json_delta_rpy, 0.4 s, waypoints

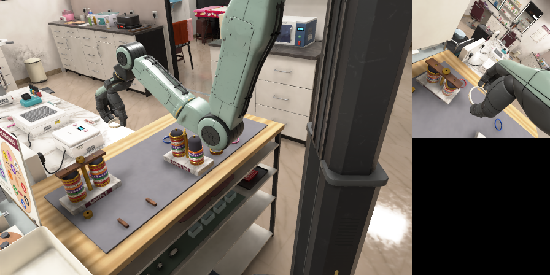R 562 -240 276, 2 0 -100, 89 -45 1, 54, tips 20 15 149, 27 88 150, 5 88 150, -16 81 145. Base. Camera 120 630 723, 12 -85 -51, -99 -10 -7

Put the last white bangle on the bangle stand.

{"arm": {"position": {"x": -79.1, "y": -27.8, "z": -7.1}, "rotation": {"roll": 0.1, "pitch": 0.6, "yaw": -25.5}, "grip": 0.34, "thumb": {"thumb_x": 0.0, "thumb_y": 4.4, "thumb_z": 0.2}, "index": {"index_x": 0.0, "index_y": -2.3, "index_z": -0.2}, "middle": {"middle_x": 0.1, "middle_y": -2.4, "middle_z": 0.2}, "ring": {"ring_x": 0.0, "ring_y": 0.7, "ring_z": 0.1}}}
